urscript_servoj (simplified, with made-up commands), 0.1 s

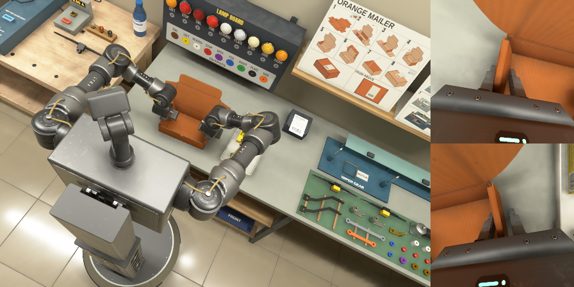R joints 87 19 -123 103 -52 -34 -12, 549 -154 19, 43 2 -90, 3 -100 0, 30. L joints 82 7 -114 97 -67 -37 2, 539 67 25, 45 1 -89, 4 -100 1, 28. Torso joints 761. Base. Camera -244 -242 1369, 48 3 -88, 38 -91 18
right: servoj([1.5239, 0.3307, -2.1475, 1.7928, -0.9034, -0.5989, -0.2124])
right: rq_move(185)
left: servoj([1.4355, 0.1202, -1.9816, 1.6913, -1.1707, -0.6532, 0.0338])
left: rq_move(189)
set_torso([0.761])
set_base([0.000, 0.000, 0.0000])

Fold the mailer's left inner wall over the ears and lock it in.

right: servoj([1.5062, 0.3384, -2.1612, 1.7933, -0.8706, -0.6456, -0.2382])
left: servoj([1.4346, 0.1199, -1.9841, 1.6826, -1.1769, -0.6550, 0.0367])
left: rq_move(254)
set_base([0.000, 0.000, 0.0002])
